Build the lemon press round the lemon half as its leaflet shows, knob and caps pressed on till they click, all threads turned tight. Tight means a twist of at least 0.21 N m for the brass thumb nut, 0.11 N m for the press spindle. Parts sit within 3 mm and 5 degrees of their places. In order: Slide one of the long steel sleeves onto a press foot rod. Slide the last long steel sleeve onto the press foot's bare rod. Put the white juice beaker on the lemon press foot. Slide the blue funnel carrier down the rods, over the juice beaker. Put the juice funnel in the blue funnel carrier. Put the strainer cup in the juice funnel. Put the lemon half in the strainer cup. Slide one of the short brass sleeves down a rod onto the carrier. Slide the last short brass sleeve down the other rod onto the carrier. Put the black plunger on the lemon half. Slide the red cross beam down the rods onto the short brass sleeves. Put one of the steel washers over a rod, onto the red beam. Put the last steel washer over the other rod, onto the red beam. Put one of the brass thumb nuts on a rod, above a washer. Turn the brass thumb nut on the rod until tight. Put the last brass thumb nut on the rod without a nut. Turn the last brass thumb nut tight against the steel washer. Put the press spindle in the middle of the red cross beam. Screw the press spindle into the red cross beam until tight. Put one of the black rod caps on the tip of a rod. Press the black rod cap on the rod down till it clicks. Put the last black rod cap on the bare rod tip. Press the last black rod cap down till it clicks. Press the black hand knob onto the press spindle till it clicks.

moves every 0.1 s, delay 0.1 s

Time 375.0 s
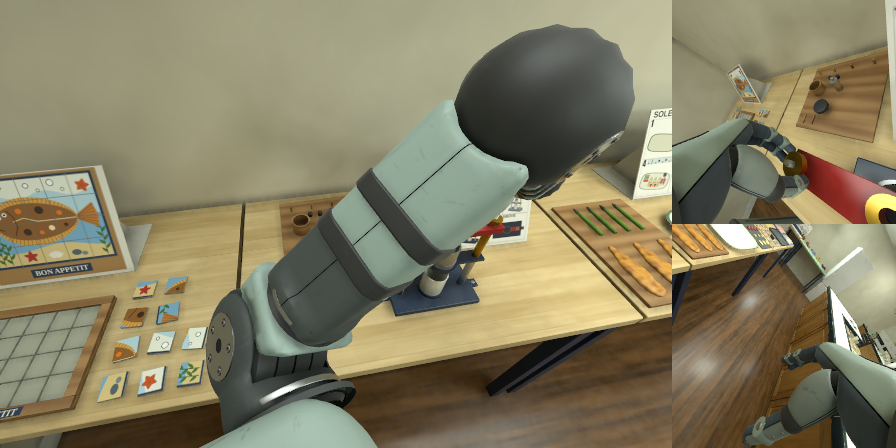C547 R611594222500600500600500500081t513492603i520586605m505588606r491534555e555510172 L541608351500600500596500471024t513481605i520444606m505444606r491466555e529522294 E565546

L499500500500515500500t500492498i499504498m500503498r500500499
L500500500500525499500t501482496i499507497m500505497r500500498
L500499500500536499500
L499499500500546500500r500500497
L499499501500551500500t502486497e477483489
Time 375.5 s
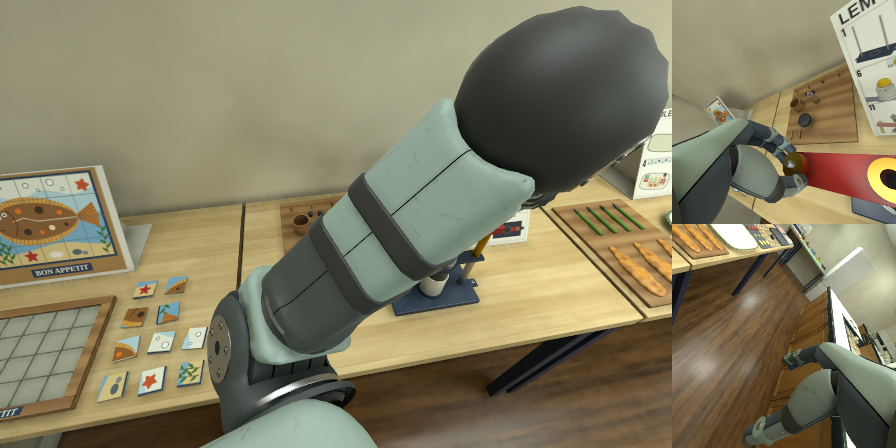C547 R611594222500600500600500500081t513492603i520586605m505588606r491534555e555510172 L541609352500600500572500430022t512479604i521445605m505445605r491466554e524517286 E565546

L499499501500552499500t502485496i498509498m499506497r500500498
L499499501500553499500t502483495m499508497r500500498
L500499501501554500500t502481494i498511497r500500498
L500499501501553500500m500508497r500500498
L500500500500553500500r500499498e466492528
